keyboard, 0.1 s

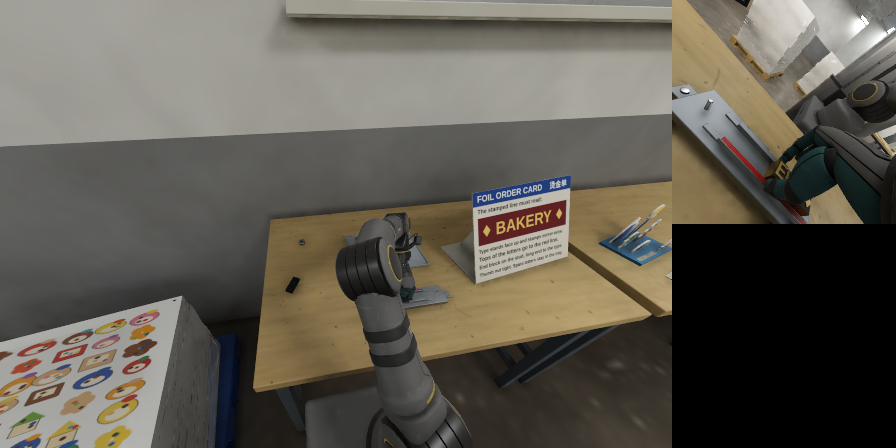R 199 589 391, -2 100 1, 16 1 -99, 12, tips 13 24 105, 13 58 105, 5 38 52. Base. Camera 626, 0 63 78, 100 0 0

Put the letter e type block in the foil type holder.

> z2 index 0 2 0
